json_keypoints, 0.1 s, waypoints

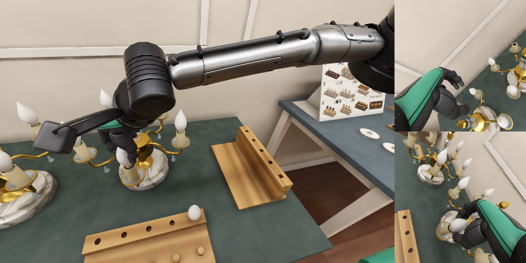R 414 64 250, 3 0 -100, 76 65 2, 28, tips 14 26 124, 23 70 125, 6 68 125, -10 41 58, -21 40 53. L 536 326 462, 0 0 -100, -98 20 0, 43, tips 15 -18 124, 24 -76 125, 6 -76 125, -10 -40 66, -21 -39 59. Base. Head -14 32. Camera 153 -22 518, 73 -21 -65, -24 -97 4
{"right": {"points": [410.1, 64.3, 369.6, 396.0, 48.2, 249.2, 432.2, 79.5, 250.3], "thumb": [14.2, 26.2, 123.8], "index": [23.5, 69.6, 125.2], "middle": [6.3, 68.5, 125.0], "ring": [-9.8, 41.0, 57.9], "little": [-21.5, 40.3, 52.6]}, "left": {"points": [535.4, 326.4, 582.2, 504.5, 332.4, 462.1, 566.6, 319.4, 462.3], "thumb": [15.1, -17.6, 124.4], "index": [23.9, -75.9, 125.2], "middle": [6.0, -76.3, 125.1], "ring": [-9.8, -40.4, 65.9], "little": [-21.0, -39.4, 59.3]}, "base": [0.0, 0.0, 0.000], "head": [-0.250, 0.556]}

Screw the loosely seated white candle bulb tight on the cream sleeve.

{"right": {"points": [410.1, 65.2, 369.9, 397.9, 60.5, 249.4, 430.9, 69.2, 250.6], "thumb": [16.3, 38.3, 121.6], "index": [22.6, 63.3, 124.0], "middle": [6.3, 62.5, 123.0], "ring": [-9.8, 42.1, 55.9], "little": [-21.5, 41.3, 50.7]}, "left": {"points": [536.3, 326.7, 582.2, 505.1, 332.7, 462.2, 567.7, 319.6, 462.3], "thumb": [15.1, -17.8, 124.4], "index": [23.8, -75.5, 125.1], "middle": [5.6, -76.4, 125.1], "ring": [-9.9, -39.5, 64.9], "little": [-21.6, -39.3, 59.4]}, "base": [0.0, -0.1, 0.000], "head": [-0.247, 0.556]}
